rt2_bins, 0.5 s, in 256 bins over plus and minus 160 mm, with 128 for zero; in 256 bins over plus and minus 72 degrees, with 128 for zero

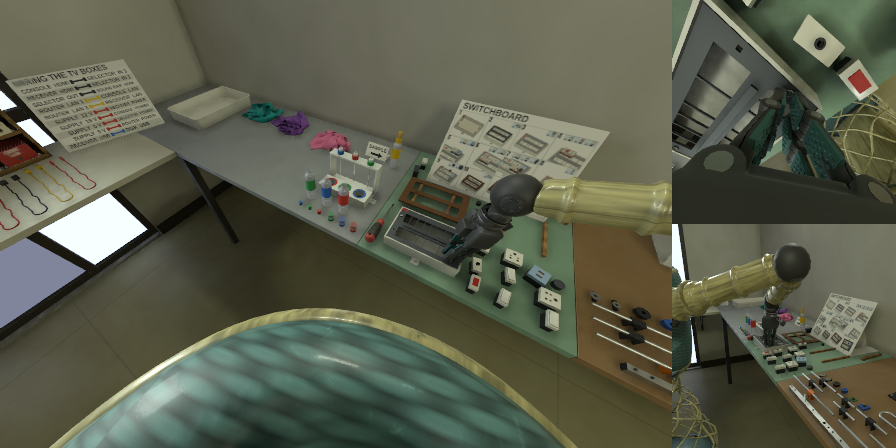R 547 -188 57, -3 13 -99, -98 -21 0, 8. Base. Camera 122 24 602, 60 20 -77, 31 -95 0

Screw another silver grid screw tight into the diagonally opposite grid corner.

0 133 129 128 128 129 95 255 128 128 128
